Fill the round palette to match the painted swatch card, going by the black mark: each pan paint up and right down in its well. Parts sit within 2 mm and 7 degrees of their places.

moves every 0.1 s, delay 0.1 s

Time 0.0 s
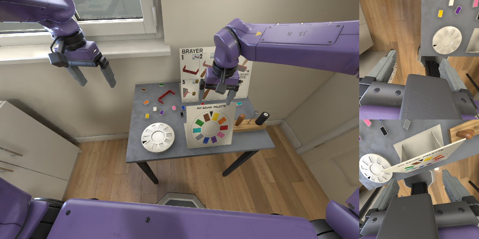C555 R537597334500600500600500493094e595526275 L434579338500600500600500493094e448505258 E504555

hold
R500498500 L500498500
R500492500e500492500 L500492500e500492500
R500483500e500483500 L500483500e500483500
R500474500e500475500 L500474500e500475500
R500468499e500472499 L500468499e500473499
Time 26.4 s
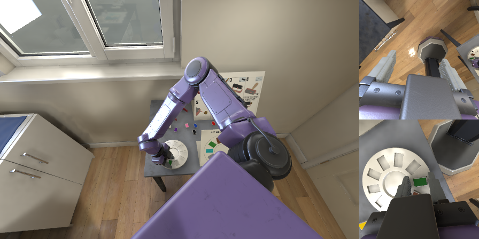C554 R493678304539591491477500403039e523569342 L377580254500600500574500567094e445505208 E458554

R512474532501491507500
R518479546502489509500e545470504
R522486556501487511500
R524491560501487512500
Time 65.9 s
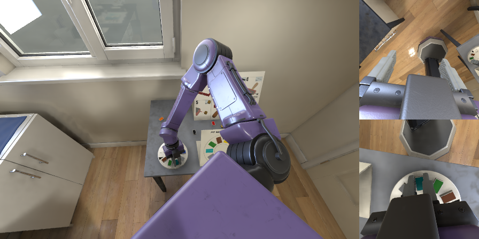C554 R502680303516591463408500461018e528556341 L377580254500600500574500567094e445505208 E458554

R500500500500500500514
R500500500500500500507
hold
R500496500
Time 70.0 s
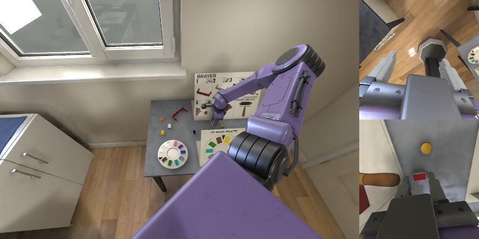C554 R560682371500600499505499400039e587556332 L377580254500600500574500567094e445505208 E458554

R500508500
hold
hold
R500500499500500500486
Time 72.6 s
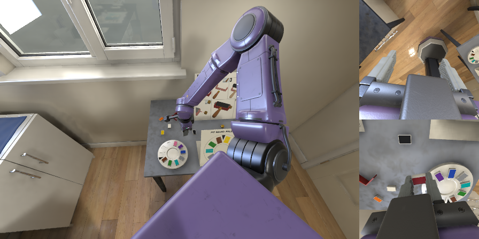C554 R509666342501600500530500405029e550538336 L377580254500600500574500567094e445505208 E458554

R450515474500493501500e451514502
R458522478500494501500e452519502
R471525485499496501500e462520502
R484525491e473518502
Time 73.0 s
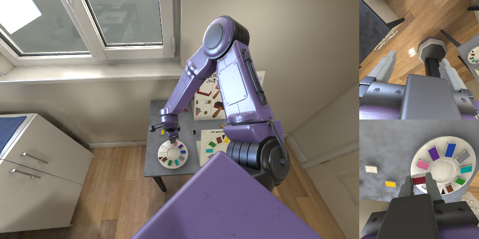C554 R492672333501600500537500407029e534542337 L377580254500600500574500567094e445505208 E458554

R493518497500499501500e486514502
Re494507501
hold
R500500501
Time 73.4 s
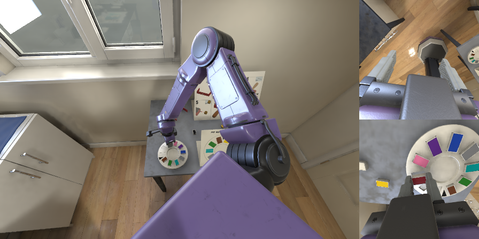C554 R489678331500600500539500408029e526547337 L377580254500600500574500567094e445505208 E458554

hold
hold
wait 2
R500502501
R500505501
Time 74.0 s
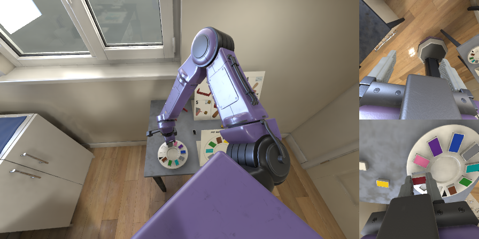C554 R489678332500600500539500408029e526547337 L377580254500600500574500567094e445505208 E458554

R500507501
R500507500
R501507500
R501507500
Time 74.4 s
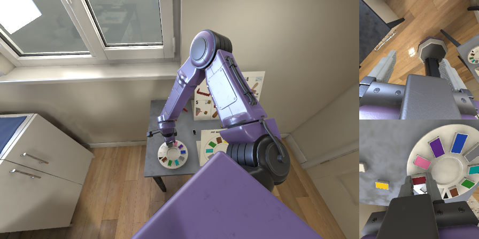C554 R489680332500600500539500408029e525549338 L377580254500600500574500567094e445505208 E458554

R500505500
R500503500
hold
hold
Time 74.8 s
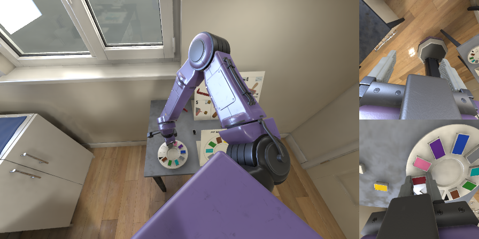C554 R489681332500600500539500408029e524550338 L377580254500600500574500567094e445505208 E458554

R500500500
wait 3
R500500500500500500515
R500500500500500500510
hold
hold
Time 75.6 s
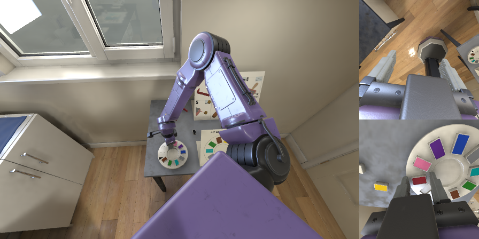C554 R489681332500600500539500408039e525550338 L377580254500600500574500567094e445505208 E458554

hold
R500495500
R500489500
R498480504500503500500
R495475509500506500500
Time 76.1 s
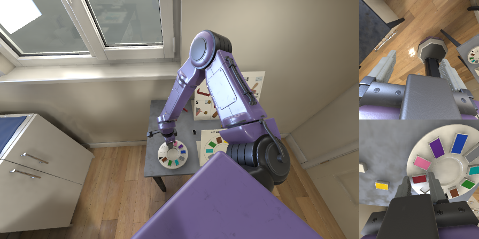C554 R489679332500600500539500408039e525549338 L377580254500600500574500567094e445505208 E458554

R490475519500511500500
R485480528500516500500
R480489536500519500500
R478497539500520500500
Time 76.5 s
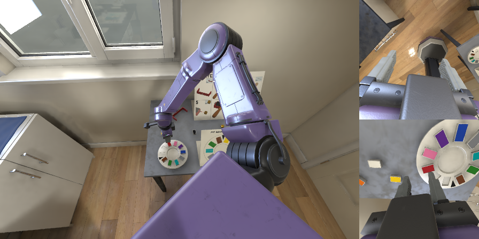C554 R486671339500600500526500403039e531546338 L377580254500600500574500567094e445505208 E458554

R480508537500519500500
R482515533500516500500
R488520522500512500500
R493520513e488517502
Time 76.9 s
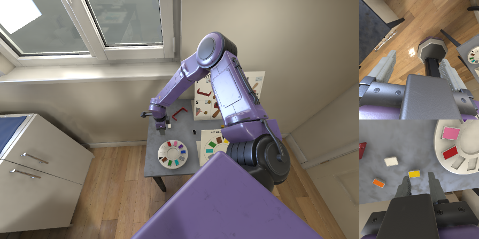C554 R479674351500600500504500400039e531552340 L377580254500600500574500567094e445505208 E458554

R497515505
hold
hold
hold
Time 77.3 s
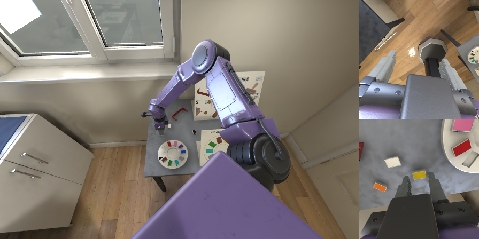C554 R478679353500600500501500400039e527557341 L377580254500600500574500567094e445505208 E458554

R500507500
R500513500
R500517499
R500514500
R500509499
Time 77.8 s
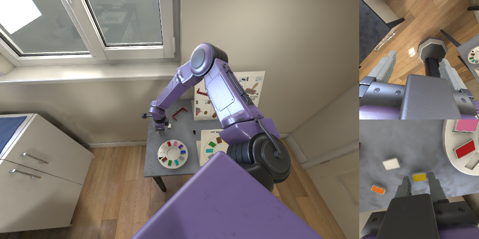C554 R478682353500600500501500400039e526559341 L377580254500600500574500567094e445505208 E458554

R500504500
hold
hold
R500500500500501500486
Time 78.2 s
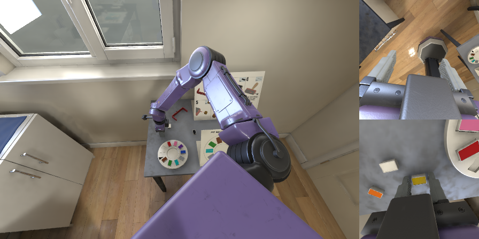C554 R478684353500600500501500400039e525561341 L377580254500600500574500567094e445505208 E458554

hold
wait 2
R500499500
R500495500
R500489500
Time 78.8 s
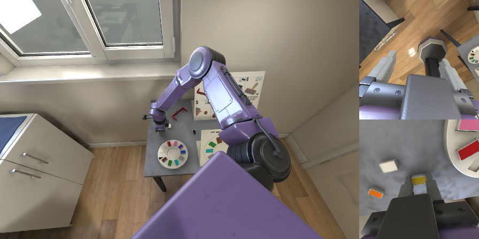C554 R478684353500600500500500400029e525561341 L377580254500600500574500567094e445505208 E458554

R501480498500504500500
R501474496500509500500
R501473491500515500500
R501476486500519500500
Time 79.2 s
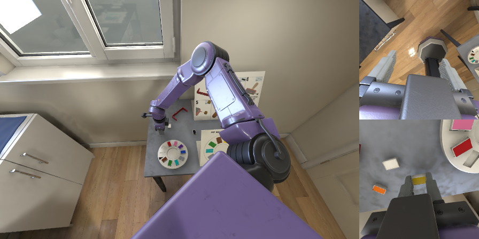C554 R478679352500600500496500400029e527557341 L377580254500600500574500567094e445505208 E458554

R501482483500522500500
R501487481500523500500e495480491
R501491480500524500500
R502493480500524500500
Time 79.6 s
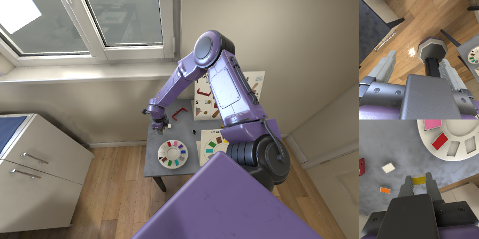C554 R478672347500600500472500404029e528549339 L377580254500600500574500567094e445505208 E458554

R502495480500524500500
R502496480499523500500
R502498479499523500500
R502499479499523499500
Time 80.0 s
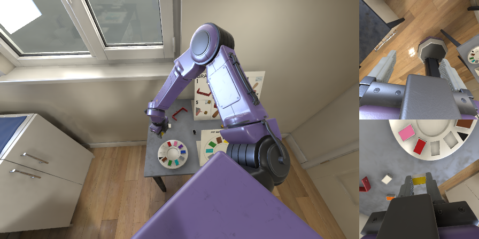C554 R479670341499600501447500416029e525545336 L377580254500600500574500567094e445505208 E458554

R502500479500524499500
R501499479500524500500e482489486
R502500478500524500500e482489485
R502501478500523500500
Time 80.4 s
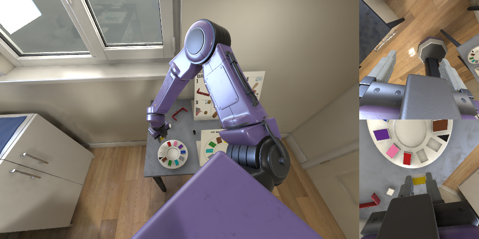C554 R479670333500600500425500434029e521541332 L377580254500600500574500567094e445505208 E458554

R502502478500523500500
R502503479500523500500
R502505478500524500500
R502507478500524500500
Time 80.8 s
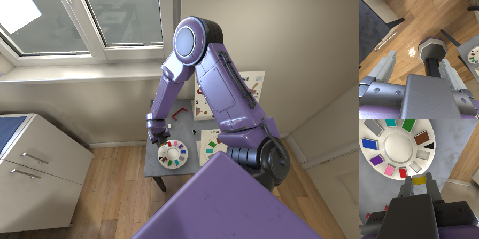C554 R480670326500600500410500457029e514538327 L377580254500600500574500567094e445505208 E458554

R501510480500522500500
R501513483500519500500
R501516488499515500500
R501517492500511500500
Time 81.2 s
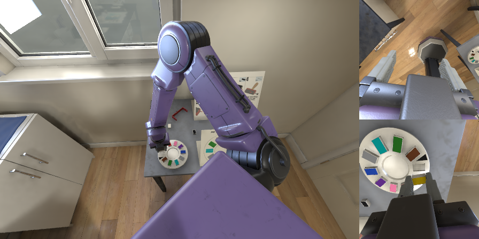C554 R480673319500600500402500482029e506538320 L377580254500600500574500567094e445505208 E458554

R501512497
R501506498500503500500
hold
hold
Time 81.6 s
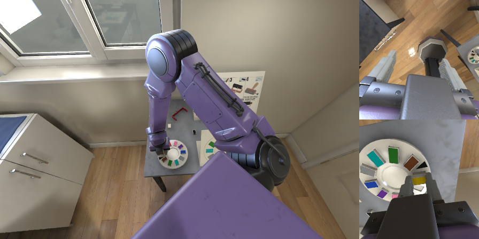C554 R481678317500600500400500491029e500541317 L377580254500600500574500567094e445505208 E458554

hold
hold
R500502501
R500505501
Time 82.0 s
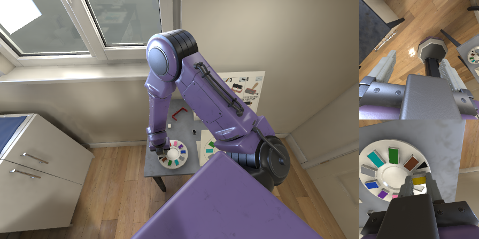C554 R481678317500600500400500492029e501541318 L377580254500600500574500567094e445505208 E458554

R500507500
R500507500
R500507500
R500507500
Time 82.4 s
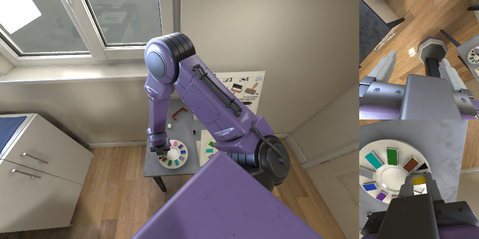C554 R481680317500600500400500492029e499543318 L377580254500600500574500567094e445505208 E458554

R500505500
hold
R500501500
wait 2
R500501500500500500514
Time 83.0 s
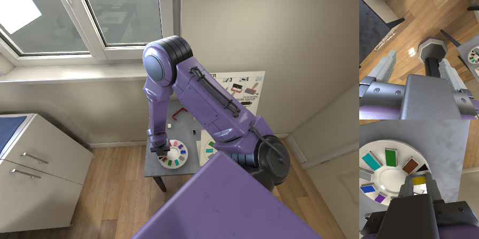C554 R481681317500600500400500492029e498544318 L377580254500600500574500567094e445505208 E458554

R500501500500500500510
hold
hold
R500498500
R500493500
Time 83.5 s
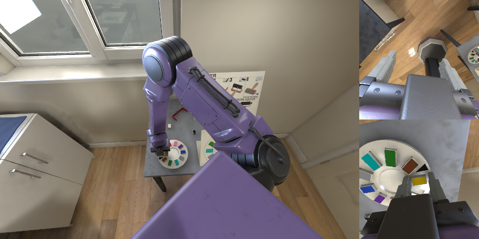C554 R481681317500600500400500492039e498544317 L377580254500600500574500567094e445505208 E458554

R500486501500499500500
R500477505500496500500
R499472513500493500500
R497472529500488500500e542487526
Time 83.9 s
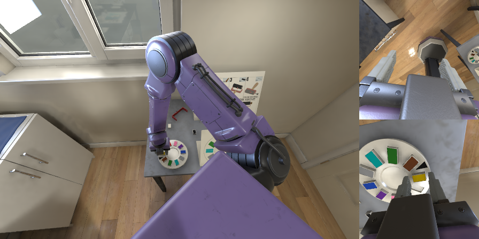C554 R481678318500600500400500491039e501541318 L377580254500600500574500567094e445505208 E458554

R495476543500484500500
R494483555500481500500
R493489560500480500500
R493494562500479500500
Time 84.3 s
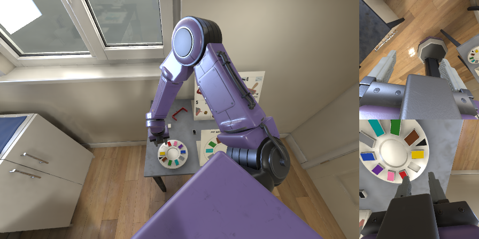C554 R479669330500600500403500474039e516539328 L377580254500600500574500567094e445505208 E458554

R493497563500479500500
R493499563500479500500
R493502563501480500500
R493505563501481500500
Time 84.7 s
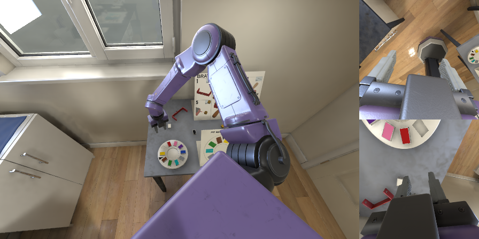C554 R477667351500600499412500452039e527547337 L377580254500600500574500567094e445505208 E458554

R493510560501481500500
R494517552501483500500
R495524540501486501500
R497526525501491501500
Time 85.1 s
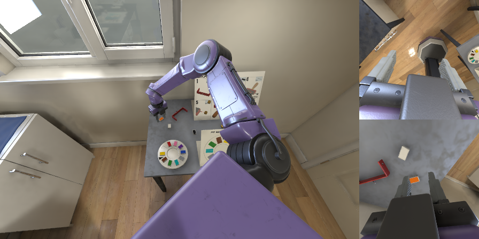C554 R474670372501600500425500434039e528558342 L377580254500600500574500567094e445505208 E458554

R498523513501494501500
R498514504
hold
R499501500
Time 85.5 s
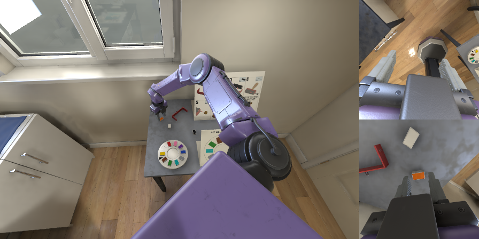C554 R474678378500600500431500427039e526568342 L377580254500600500574500567094e445505208 E458554

R500500500500500500500
hold
hold
R499504501500501500500
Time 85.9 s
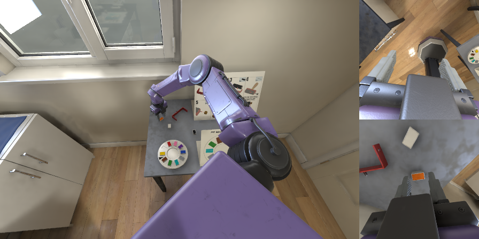C554 R474678378500600500431500427039e526568343 L377580254500600500574500567094e445505208 E458554

R499508502500502500500
R499512502
R499513502e493509498
R499511501
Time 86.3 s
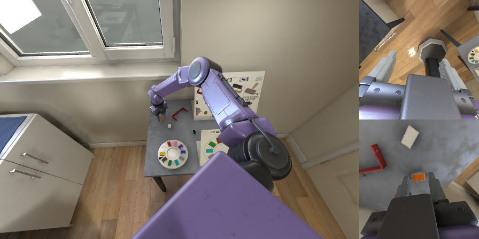C554 R473681379500600500430500428039e525570343 L377580254500600500574500567094e445505208 E458554

R500509500
R500506500
hold
R500501500
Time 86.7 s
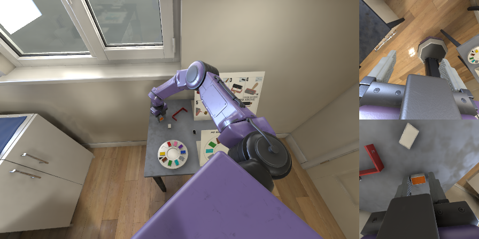C554 R473684379500600500430500428039e523573342 L377580254500600500574500567094e445505208 E458554

hold
hold
R500499500500500500486
hold
hold
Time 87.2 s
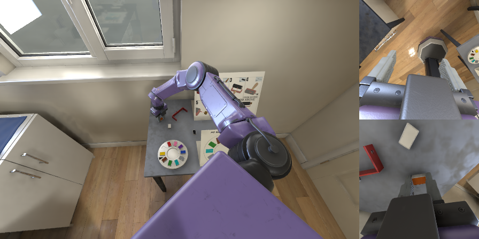C554 R473685379500600500430500428029e523573342 L377580254500600500574500567094e445505208 E458554

hold
R500498500
R500493500
R501484498500503500500
R501474495500506500500
R502468489500511500500
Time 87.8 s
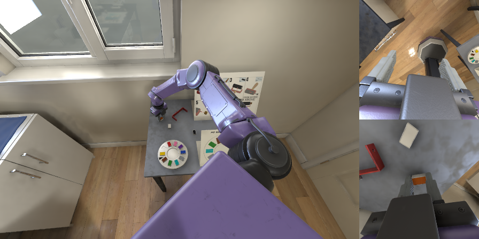C554 R473683379500600500430500429029e524571342 L377580254500600500574500567094e445505208 E458554

R503468482500516500500
R505474475499521499500
R506481470499523499500
R506488467499524499500
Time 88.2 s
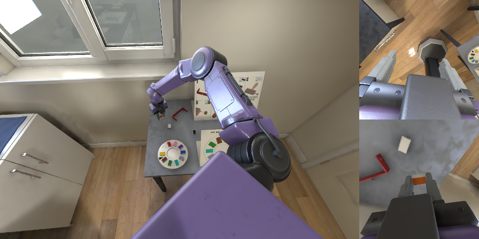C554 R474672374499600501419500441029e527560342 L377580254500600500574500567094e445505208 E458554

R506492466500524500500e498475492
R506495466500524500500e496477491
R506496466500524500500e494478490
R506497465499524500500e493481490
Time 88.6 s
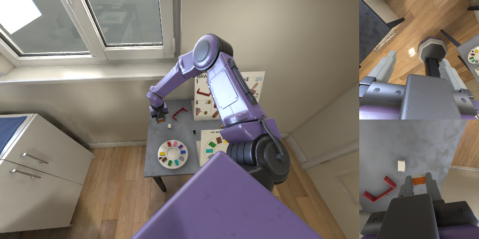C554 R476669363500600501406500467029e527551339 L377580254500600500574500567094e445505208 E458554

R506498465499524500500
R507500465499523500500
R506501465500524499500
R507501464500524499500
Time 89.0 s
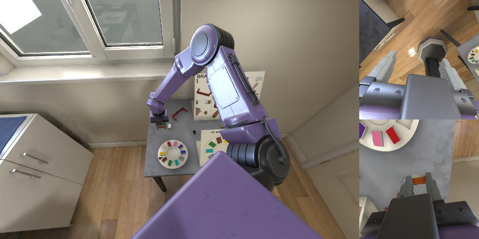C554 R478668351499600500400499494029e525545336 L377580254500600500574500567094e445505208 E458554

R506502464500524499500
R507504463500524500500
R506506463500524500500
R507510465499523500500
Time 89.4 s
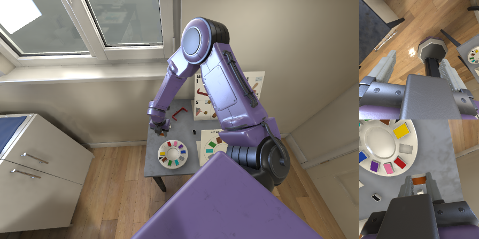C554 R480669339500600500403500522029e518539330 L377580254500600500574500567094e445505208 E458554

R506514469499521500500
R504518476499517500500
R503521484500512500500
R501518492500507500500
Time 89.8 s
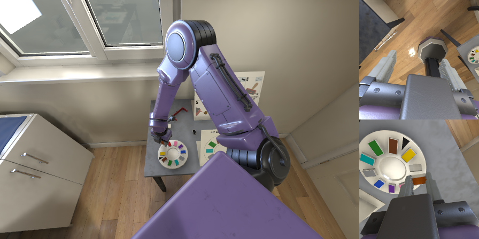C554 R482673328500600500411500546029e509539324 L377580254500600500574500567094e445505208 E458554

R501511497
R500504499
hold
hold
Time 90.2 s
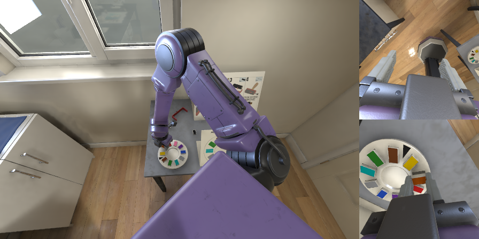C554 R483678326500600500414500552029e505542322 L377580254500600500574500567094e445505208 E458554

R500500500500501500500
R500500500
hold
hold
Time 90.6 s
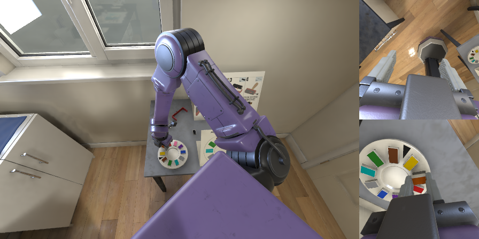C554 R483678326500600500415500552029e505542322 L377580254500600500574500567094e445505208 E458554

R500501500
R500503500
R500506500
R501507500
R501507500
